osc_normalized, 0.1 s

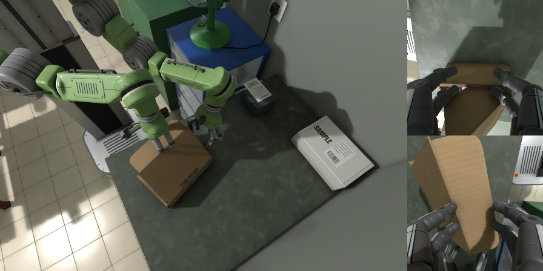R 528 182 188, 4 -1 -100, -100 -2 -4, 56, tips 18 -36 147, 18 35 146, -18 36 147, -18 -36 146. L 560 330 93, 6 -29 -96, 97 24 -1, 56, tips 18 36 147, 18 -36 147, -18 -36 147, -18 35 147. Base. Camera 821 137 799, -33 26 -91, 57 82 2

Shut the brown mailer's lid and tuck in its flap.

[0.003, 0.000, -0.001, 0.000, 0.000, 0.000, 0.11, 0.000, 0.000, 0.000, 0.000, 0.000, 0.000, 0.000, 0.000, 0.000, 0.000, 0.000, 0.000, 0.002, -0.007, -0.027, 0.000, 0.000, 0.000, 0.11, 0.000, 0.000, 0.000, 0.000, 0.000, 0.000, 0.000, 0.000, 0.000, 0.000, 0.000, 0.000, 0.000, 0.000, 0.000]
